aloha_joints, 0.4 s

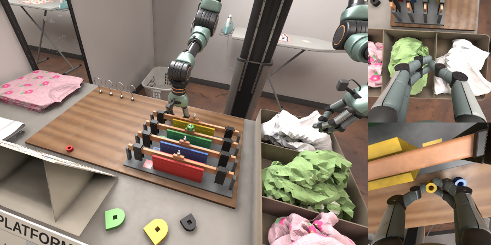R joints 16 6 59 6 -76 97, 491 -293 849, 0 0 -100, -17 -99 0, 12, tips 0 -14 145, 12 14 146, -12 15 146. L joints 33 5 68 30 -100 3, 587 181 1046, 1 -42 -91, -100 0 -1, 0, tips 0 6 144, 12 -3 146, -12 -3 146. Torso joints 937. Base. Camera 1125 -103 1397, -74 -18 -64, -29 95 6
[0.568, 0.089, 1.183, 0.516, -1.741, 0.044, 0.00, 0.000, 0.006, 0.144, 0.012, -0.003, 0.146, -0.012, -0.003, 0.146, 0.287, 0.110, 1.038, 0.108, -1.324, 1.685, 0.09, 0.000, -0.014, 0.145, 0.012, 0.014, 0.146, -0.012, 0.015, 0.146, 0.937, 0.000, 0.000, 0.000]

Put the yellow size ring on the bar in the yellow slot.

[0.567, 0.089, 1.185, 0.516, -1.742, 0.044, 0.00, 0.000, 0.005, 0.144, 0.012, -0.002, 0.146, -0.012, -0.002, 0.146, 0.269, 0.114, 1.109, 0.111, -1.376, 1.691, 0.00, 0.000, -0.005, 0.141, 0.012, 0.006, 0.144, -0.012, 0.008, 0.144, 0.937, 0.000, 0.000, 0.000]
